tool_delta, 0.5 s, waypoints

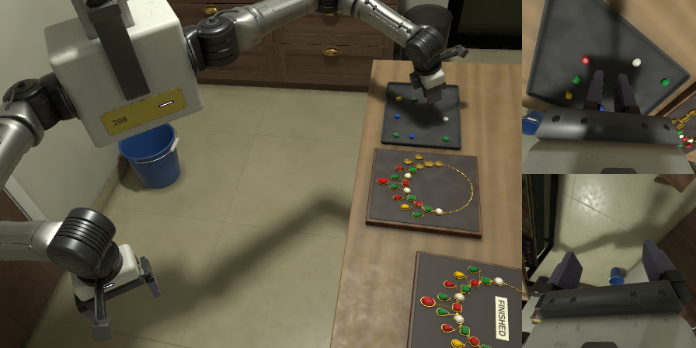R -323 689 367, 0 100 0, -92 0 -40, 94. L 376 877 1038, 26 97 3, 13 0 -99, 20. Camera 1742, -9 74 67, 99 13 0

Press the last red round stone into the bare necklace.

R500500500 L522458533501500498500
